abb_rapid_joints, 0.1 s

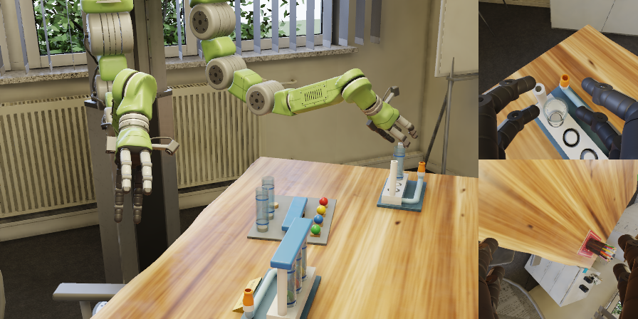R joints 30 -12 71 65 140 96 148, 556 -525 236, 50 -50 -71, 66 -30 68, 126, tips 18 -74 147, 18 74 147, -18 74 147, -18 -74 147. L joints 1 18 38 54 104 107 -64, 663 376 166, 27 68 -68, 93 -37 0, 49, tips 18 33 147, 18 -32 147, -18 -29 146, -18 29 146. Torso joints 650. Base. Camera 1360 -1113 652, -63 70 -33, 75 66 -3
T_ROB_R: MoveAbsJ [30.1,-11.6,70.9,65.1,140.1,96.4,148.4], vmax, fine, tool0;
T_ROB_R: g_MoveTo 126.1;
T_ROB_R: Set_thumb [18.5,-73.9,146.7];
T_ROB_R: Set_index [18.4,73.7,146.7];
T_ROB_R: Set_middle [-18.4,73.7,146.7];
T_ROB_R: Set_ring [-18.4,-73.7,146.7];
T_ROB_L: MoveAbsJ [0.9,18.4,38.0,53.6,103.8,106.7,-63.9], vmax, fine, tool0;
T_ROB_L: g_MoveTo 49.1;
T_ROB_L: Set_thumb [18.4,32.6,146.6];
T_ROB_L: Set_index [18.4,-32.5,146.6];
T_ROB_L: Set_middle [-18.4,-29.3,145.6];
T_ROB_L: Set_ring [-18.4,28.9,145.8];
Set_torso [650.4];
Set_base [0.0,0.0,0.0];

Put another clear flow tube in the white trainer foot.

T_ROB_R: Set_thumb [18.5,-73.8,146.7];
T_ROB_R: Set_index [18.4,73.6,146.7];
T_ROB_R: Set_middle [-18.4,73.6,146.7];
T_ROB_R: Set_ring [-18.4,-73.6,146.7];
T_ROB_L: MoveAbsJ [-3.2,14.0,42.2,57.2,102.6,109.7,-68.1], vmax, fine, tool0;
T_ROB_L: Set_thumb [18.4,32.3,146.5];
T_ROB_L: Set_index [18.4,-32.3,146.5];
T_ROB_L: Set_middle [-18.4,-31.8,146.3];
T_ROB_L: Set_ring [-18.4,31.6,146.6];
